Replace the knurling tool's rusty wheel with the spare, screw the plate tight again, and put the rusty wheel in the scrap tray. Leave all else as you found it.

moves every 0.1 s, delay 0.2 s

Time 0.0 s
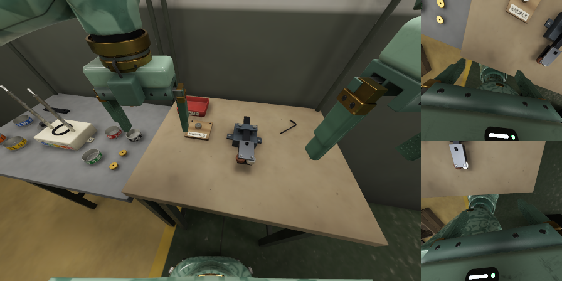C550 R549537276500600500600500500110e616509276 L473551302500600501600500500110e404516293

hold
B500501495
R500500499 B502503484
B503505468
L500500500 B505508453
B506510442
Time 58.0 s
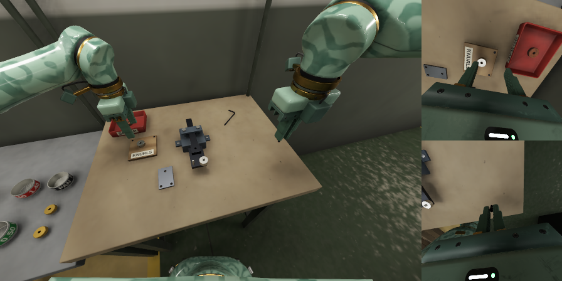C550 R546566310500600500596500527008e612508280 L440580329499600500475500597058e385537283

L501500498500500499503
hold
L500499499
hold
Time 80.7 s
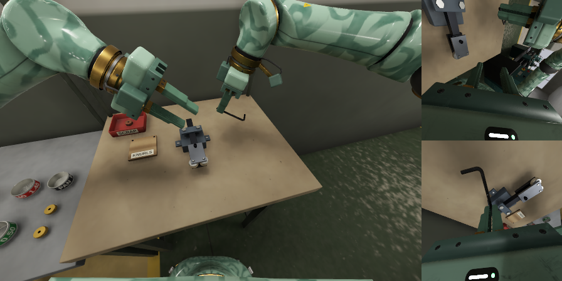C550 R506563333463593500464485408004e591522299 L491548307577564500564423500040e386540283

R490490478481536511500
R491490478480535511500
R491490478479533511500
R492491479478530511500
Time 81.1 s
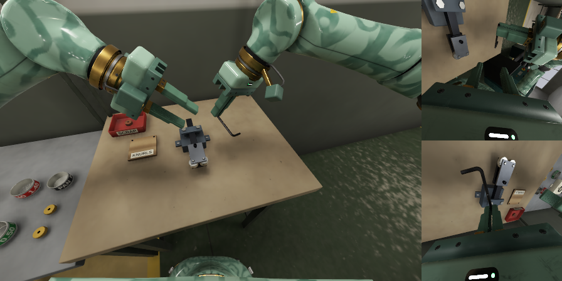C550 R502559323448585500427456448004e598528297 L491547307576564500564424500040e386540283

R494493484482523508500
R495495489487515505500
R497497494493508503500
hold
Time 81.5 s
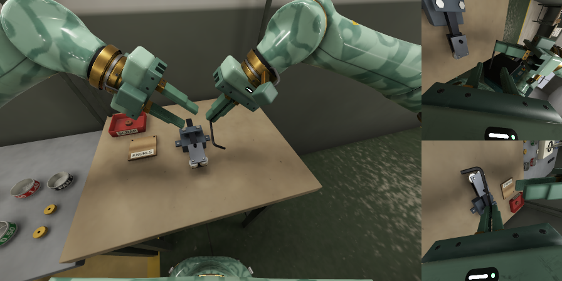C550 R499555315437578500423437494004e601533295 L491547307576564500564424500040e386540283

hold
L506504500500500499493
L512509500500500499484
L516512499501500499500e508504507
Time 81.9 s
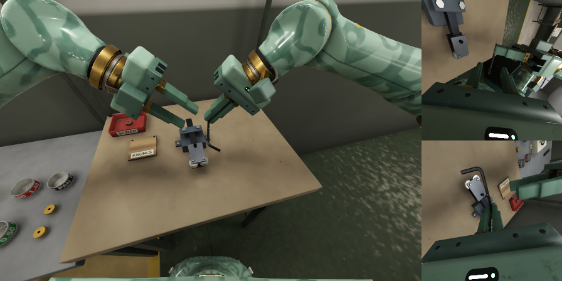C550 R499555314435576500424435500004e602533295 L491548307577564500564423500040e386540284

L518513499501500498500e509504507
R500499499 L515511499
L512509499
L511508500
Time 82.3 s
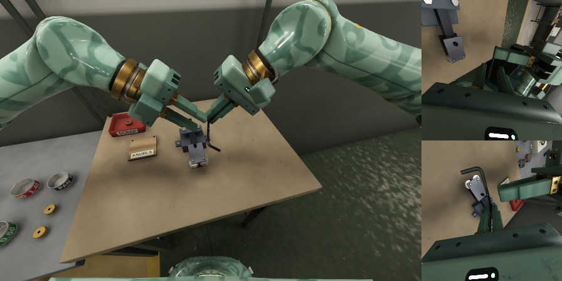C550 R499555315435576500424435500004e602533295 L498553307578563500563422499024e390543287

L509507499
L505504499
hold
hold
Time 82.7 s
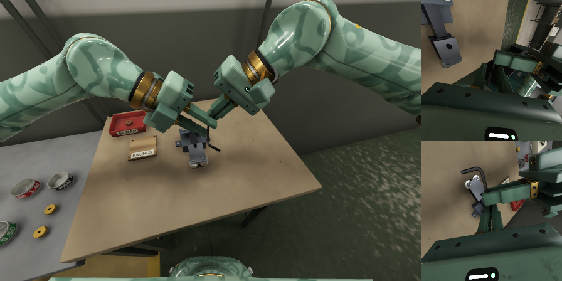C550 R499555315435576500424435500004e602533295 L502557307578562500562422499024e392544289

L500499500500500500476
hold
hold
hold
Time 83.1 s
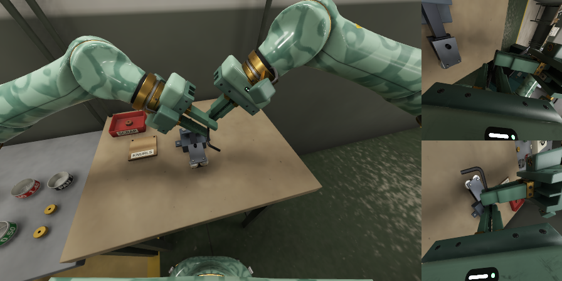C550 R499555315435576499424435500004e602533295 L503557307578562500562422499004e393544289

hold
hold
R500500499500500500518
hold
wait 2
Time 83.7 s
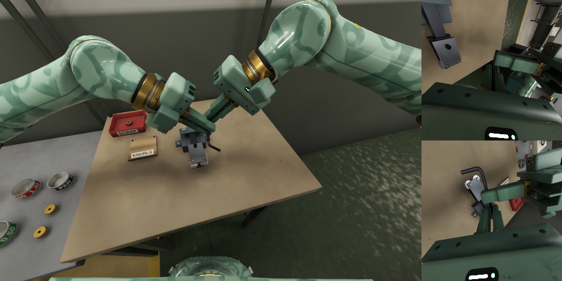C550 R499555314435576499424435500022e602533295 L503557307578562500562422499004e393544289

R503496499500501500505
R508490500
R515485500500500500511 L498502503500500506500
R524482501 L493506511500500516500
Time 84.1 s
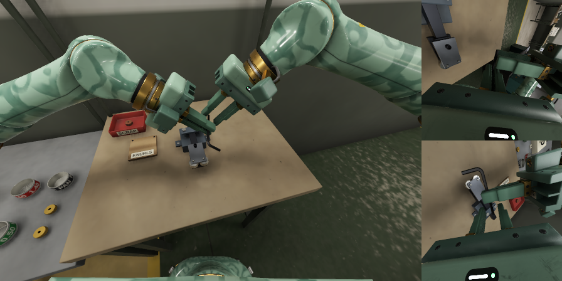C550 R500553314435576500424435501027e603532294 L503557307578562500562422499004e393544289

R535484504500500500511 L488511521499499528500
R545492507 L483514530499499539500
R551498509500500500511 L479514533500499544500
R552500510 L478513532500498545500
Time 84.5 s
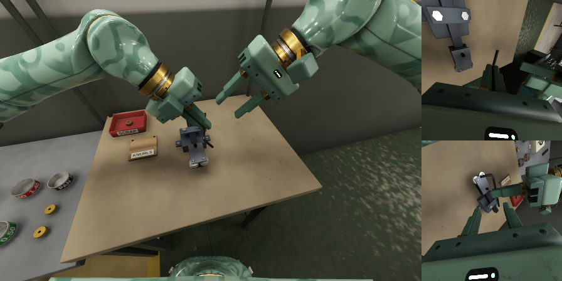C550 R515547316435576500424435500049e613531287 L498562316549587499587451500004e403529296

R547500508500500500507 L482511525501498535500
R539500507 L490510514501499519500
R528500505500500499503 L495509505501500507500
R518500503
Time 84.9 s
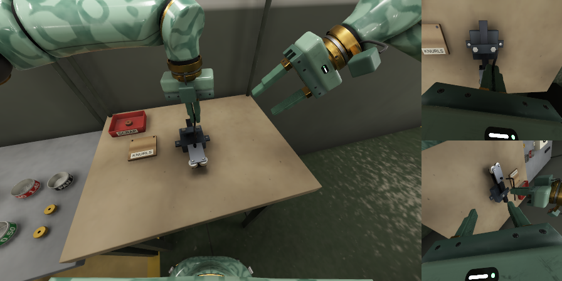C550 R535547321435576500424435500067e623532277 L491567326502600500600498503004e422513300

R511499502
hold
hold
hold
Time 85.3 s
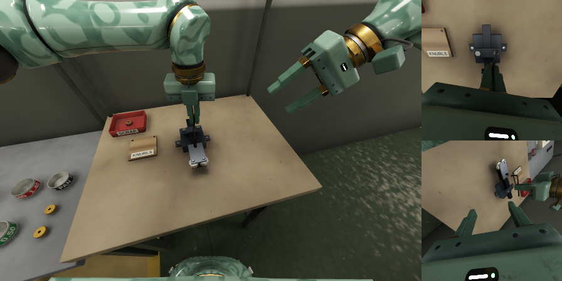C550 R541547322435576500424435500070e625532274 L490568327500600501600500502004e422514300

R500500499
hold
L500501498500499500500
L499505495500497501500
L498507494500496501500
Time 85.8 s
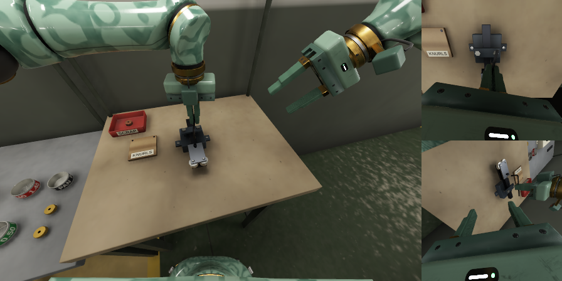C550 R541547322435576500424435500070e625532274 L490569327500600500600500503004e422514300

L499506495500496500500
L500504497500498500500
L500503498
L500504499
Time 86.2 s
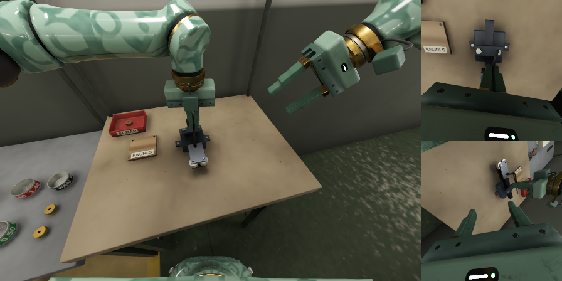C550 R541547322435576500424435500070e625533274 L490571325499600500600501508004e422515301

L500504500
hold
L500501499
hold
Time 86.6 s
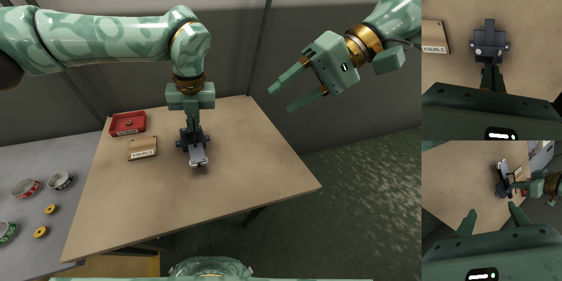C550 R541547322435576500424435500070e625533274 L490573325499600500600501508004e422516301

hold
L500500500500500500512
hold
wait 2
L500494499
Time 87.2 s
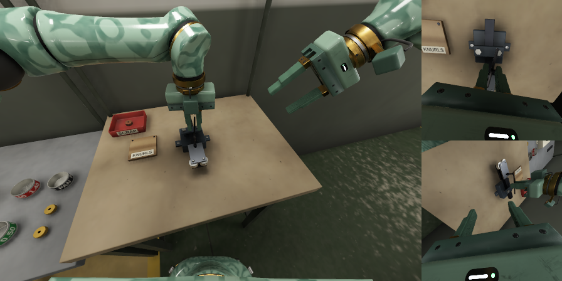C550 R541547322435576500424435500070e625532274 L490573325499600500600501508016e422516301

L500485499
L498482499
L494488499
L489496500500500500484
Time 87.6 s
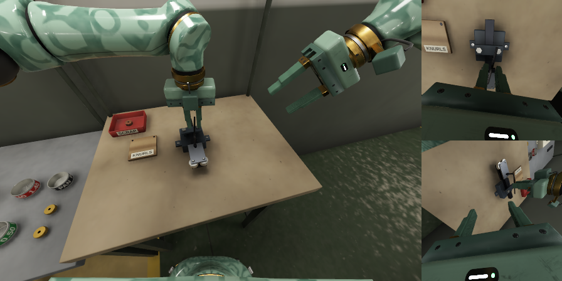C550 R541547322435576500424435500070e625532274 L490568325499600500600501508016e421513300

L486501500
L488508499
L494518499
L498517500
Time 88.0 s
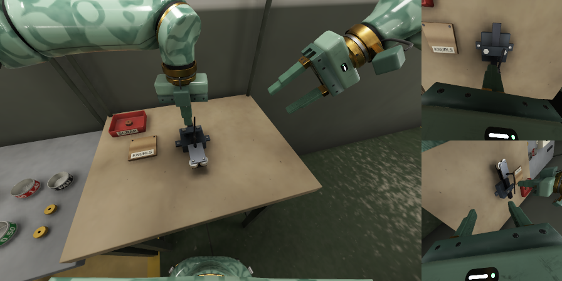C550 R541547322435576500424435500070e625533274 L485569325499600500600501508000e417514299

L500509499
hold
L500499499
hold
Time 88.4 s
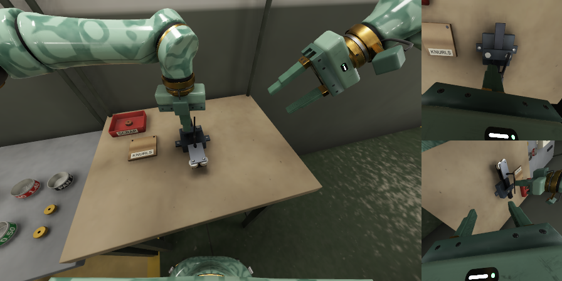C550 R541547322435576500424435500070e625533274 L484574325499600500600501508000e416516299

L504500501500497500500
L511500504500492500500
L520499503500489500500
L528499500500488500500
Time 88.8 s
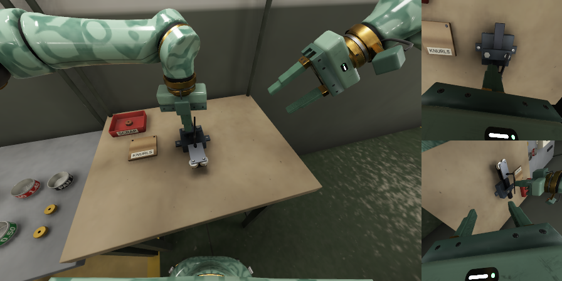C550 R541547322435576500424435500070e625532274 L487574326499600500599501513000e419517300

L533499491501488500500
L535499478501488500500
L527499463500489500500
L511499451500489500500
